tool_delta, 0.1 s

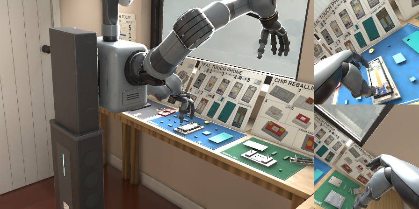R 422 230 1315, 0 100 1, 75 -1 66, 96, tips 17 -13 122, 29 106 123, 6 107 125, -18 107 121. L 156 607 1614, 0 100 1, -61 0 -79, 35, tips 17 -11 123, 27 -82 125, 6 -44 75, -13 -40 67. Base. Camera 667, 1 32 95, 100 -3 0

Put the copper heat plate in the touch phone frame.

R500500500t500500500 L495499499499500503498t500498500i500503500m500500500r500500500 B500500500
